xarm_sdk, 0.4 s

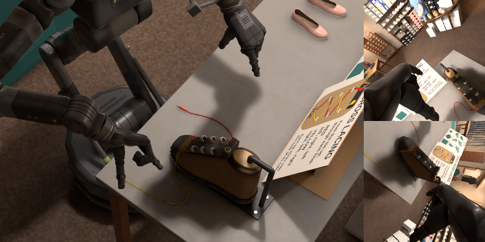R 508 -361 270, 73 -25 -64, 11 96 -24, 72, tips 15 -12 123, 15 106 124, 6 44 74, -10 40 66, -22 39 59. L 504 -28 439, 0 0 -100, -100 0 0, 72, tips 15 12 123, 15 -105 124, 6 -43 74, -10 -40 67, -21 -39 59. Base. Camera 1059 -810 1591, -38 40 -84, 69 72 3
right.set_servo_cartesian([508.4, -361.1, 269.9, -159.3, 47.0, -171.4])
right.set_gripper_position(636)
right.move_thumb(15.1, -12.3, 123.0)
right.move_index(15.3, 105.6, 123.7)
right.move_middle(6.0, 43.5, 74.2)
right.move_ring(-9.8, 40.0, 66.1)
right.move_little(-21.6, 38.6, 59.4)
left.set_servo_cartesian([503.7, -27.9, 438.5, 179.8, 0.1, -90.0])
left.set_gripper_position(634)
left.move_thumb(15.1, 12.3, 123.0)
left.move_index(14.9, -105.4, 123.6)
left.move_middle(6.0, -43.2, 74.4)
left.move_ring(-9.8, -40.0, 66.6)
left.move_little(-20.9, -39.3, 59.2)
base.move(0.0, 0.0, 0.0)

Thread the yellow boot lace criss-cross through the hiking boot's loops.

right.set_servo_cartesian([437.6, -334.8, 202.7, -174.3, 15.0, -182.5])
right.set_gripper_position(634)
right.move_thumb(14.9, -12.0, 123.1)
right.move_index(15.6, 105.6, 124.2)
right.move_middle(6.0, 43.5, 74.1)
right.move_ring(-9.8, 40.1, 66.0)
right.move_little(-21.5, 38.6, 59.3)
left.set_servo_cartesian([503.6, -27.8, 438.5, 179.9, 0.1, -90.0])
left.move_thumb(15.0, 12.0, 123.1)
left.move_index(14.8, -105.7, 124.2)
left.move_middle(6.2, -43.1, 74.2)
left.move_ring(-10.0, -40.2, 66.5)
left.move_little(-20.7, -39.3, 59.1)
base.move(-0.3, 0.0, 0.0)
